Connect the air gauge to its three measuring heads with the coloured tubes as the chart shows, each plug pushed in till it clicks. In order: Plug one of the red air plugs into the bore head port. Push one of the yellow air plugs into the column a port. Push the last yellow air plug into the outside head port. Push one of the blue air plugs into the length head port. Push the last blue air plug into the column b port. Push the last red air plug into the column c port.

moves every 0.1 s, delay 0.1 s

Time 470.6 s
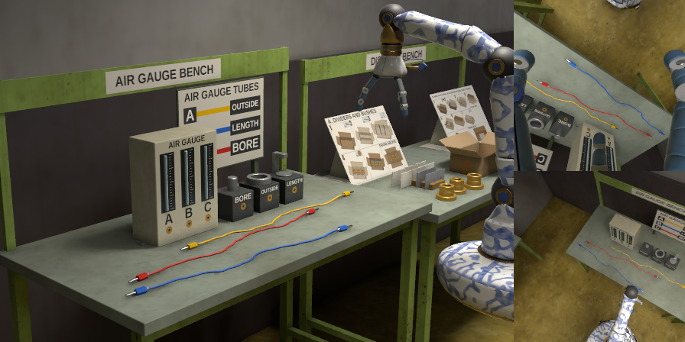C514 R595591790501600500439500420142t500418647i571541647m429541647e660555748

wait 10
B502502499
B508507498
B515515496
B523522494
B530528493
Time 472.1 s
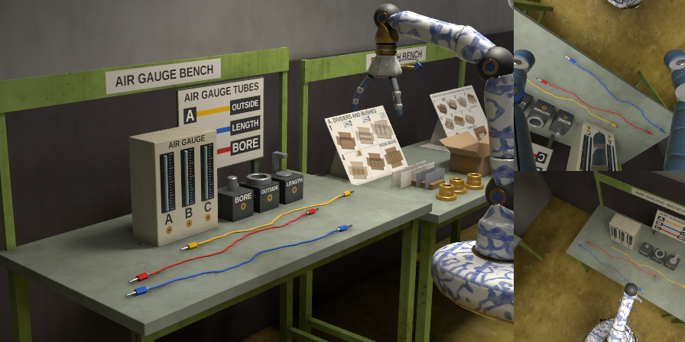C514 R588591790501600500438500421142t500418647i571541647m429541647e653555748

B536533491
B540538490
B544541489
B546543488
B547543488
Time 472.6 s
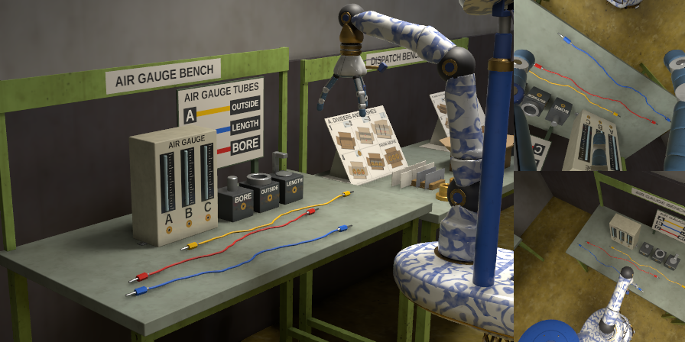C514 R561591791501600500436500423142t500418647i571541647m429541647e624555746

B546542488
B543540489
B539537490
B534532492
B528526493
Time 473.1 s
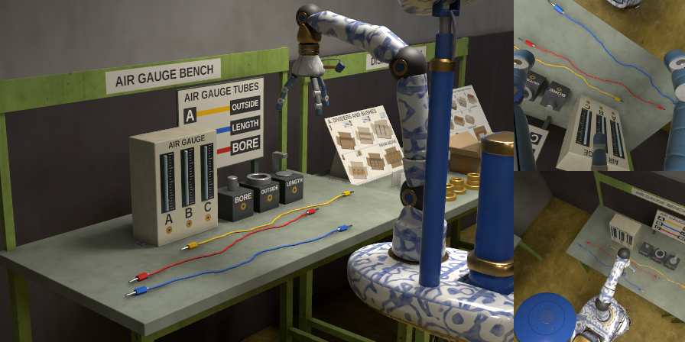C514 R534591793501600500433500426142t500418647i571541647m429541647e595555746

B521520495
B513513497
hold
hold
R502499500500502500500
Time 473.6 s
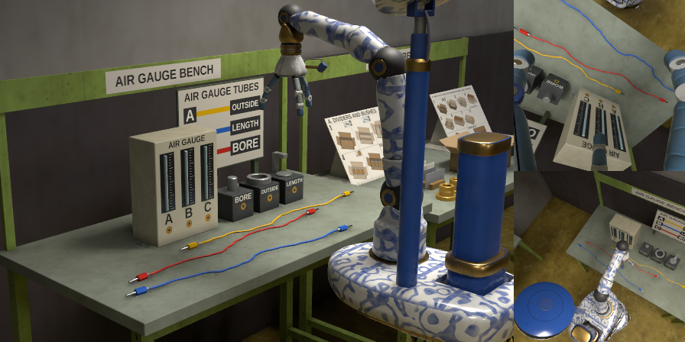C514 R527591793501600500432500427142t500418647i571541647m429541647e587555746

R499500500500511500500t500506500i495497500m505497500
R499500500500523500500t500512500i490494500m510494500
R501500500500536500500t500511500i490494500m510494500
R501500500500545500500t500509499i491495499m509495499
R500500500500550500500t500506500i491495500m509495500
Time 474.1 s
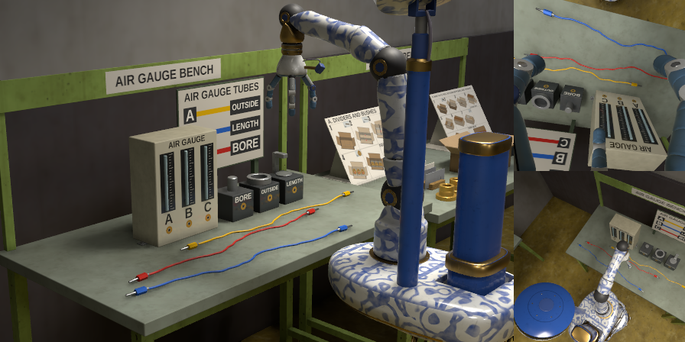C514 R527591793501600500406501467122t500431647i560534647m440534647e587555746

R500500500500551500500t500505500i490495500m510495500
R500500500500550500500t500506500i490494500m510494500
R500499500500550500500t500507500i490494500m510494500
R500499500500551500500t500508500i490494500m510494500
R500500500500551500500t500508500i490494500m510494500
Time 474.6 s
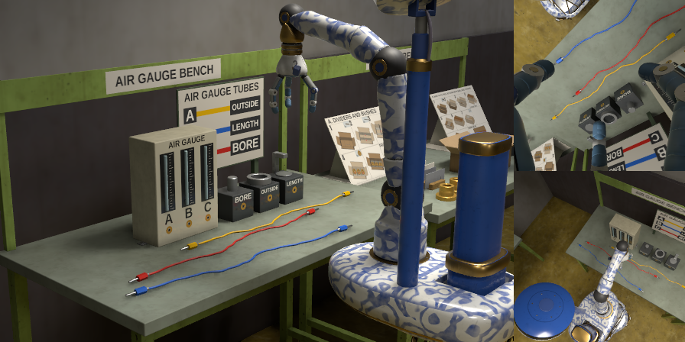C514 R527591793501600500417501556093t500441647i545526647m455526647e587555746

R500500500500550500500t500508500i490494496m510494496
R500500501500550500500t500508500i490494492m510494492
R500500501500551501500t500509500i490494488m510494488
R500500500500551501500t500510498i490494489m510494489
R501500499500550500500t500512492i490495493m510495493
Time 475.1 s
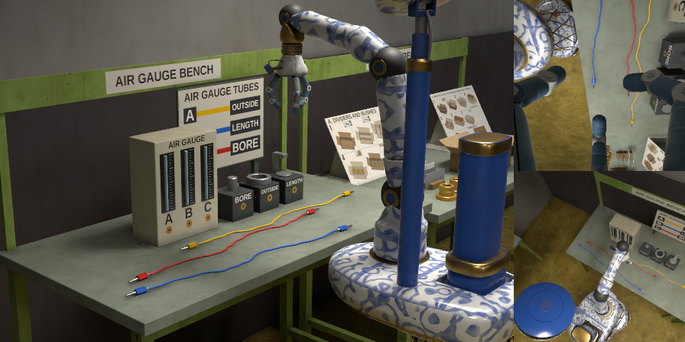C514 R526591793501600500495500600059t500454646i529516636m471516636e587555746

R500500500500549500500t500512489i497498497m503498497
R500500500500541500500t500512488i497499499m503499499
R500501501500531500500t500510493i498499500m502499500
R503509503501519502500t500508496
R503518504502509505500t500503502i493496497m507496497
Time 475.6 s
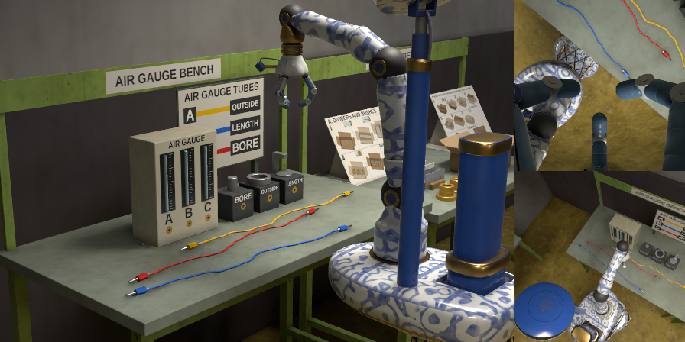C514 R527593794500600500557500582039t500472633i523514633m477514633e588555745

R493520501501500510500t500494503i499499500m501499500
R479518498500495515500t500498499
R471515496499494517500t500504497i501501501m499501501
R469512495499494519500t500505498i501501501m499501501
R469510496499494520500
